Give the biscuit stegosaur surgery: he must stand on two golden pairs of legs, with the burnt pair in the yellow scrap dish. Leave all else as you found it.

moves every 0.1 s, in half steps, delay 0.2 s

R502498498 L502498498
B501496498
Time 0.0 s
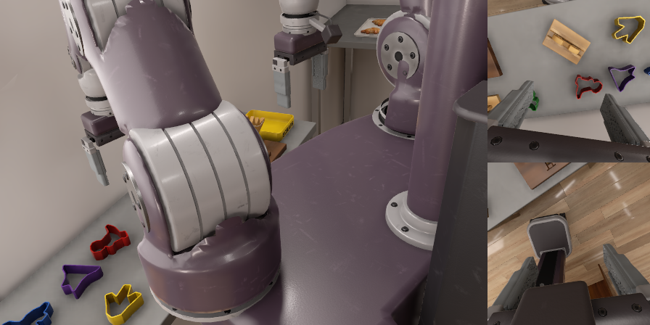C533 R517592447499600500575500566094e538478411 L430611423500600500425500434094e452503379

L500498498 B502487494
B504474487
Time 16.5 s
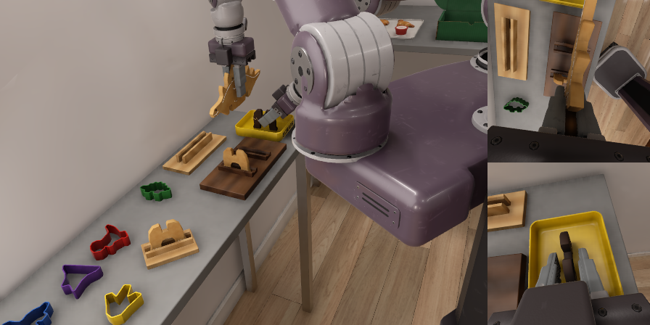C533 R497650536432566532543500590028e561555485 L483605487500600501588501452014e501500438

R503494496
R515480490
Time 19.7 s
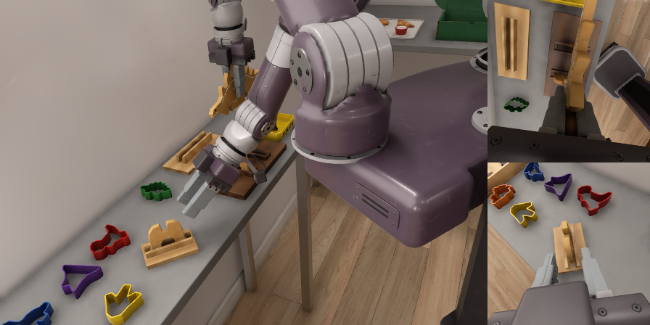C533 R452635418431567473464501593036e533539431 L483605487500600501588501452014e501500438

hold
hold
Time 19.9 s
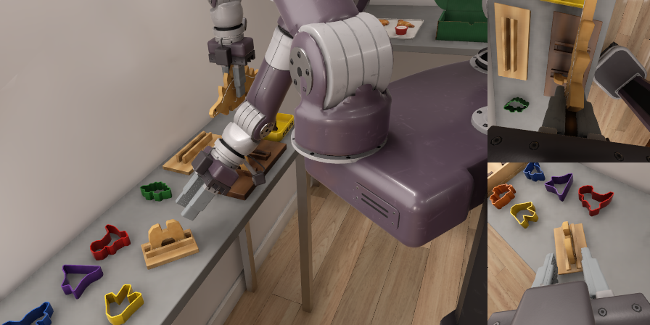C533 R452635418431567472464501593036e533540431 L483605487500600501588501452014e501500438

R491508493
R478520489500498500494
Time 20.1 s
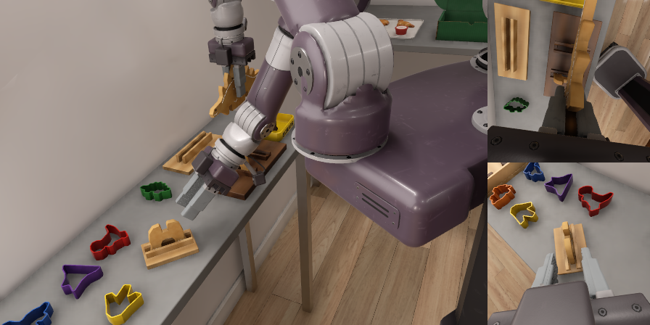C533 R452635418431567473464501593036e533540431 L483605487500600501588501452014e501500438

R472530486
R466534484502500502500
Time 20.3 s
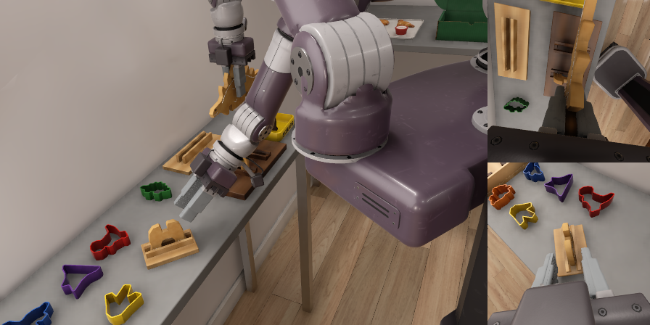C533 R451637417431567472463501593036e532541431 L483605487500600501588501452014e501500438

R468532486502500502500
R472528488500500502488
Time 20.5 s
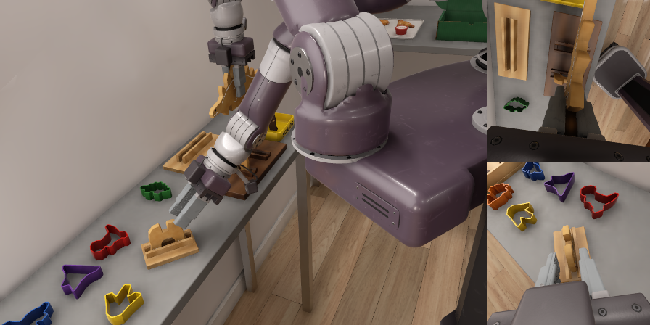C533 R447640415431567472463501593030e531546430 L483605487500600501588501452014e501500438

R479522491
R485516492
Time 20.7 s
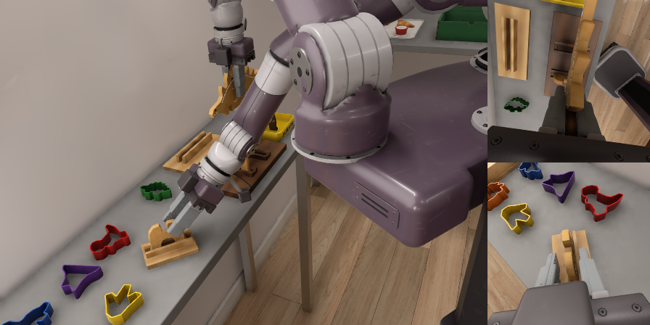C533 R443644414431567472463500593019e529551429 L483605487500600501588501452014e501500438

R491506495
hold
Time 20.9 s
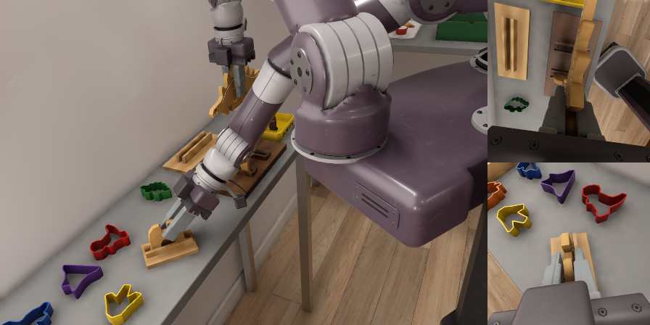C533 R441646413431567472463500593018e529556428 L483605487500600501588501452014e501500438

hold
hold
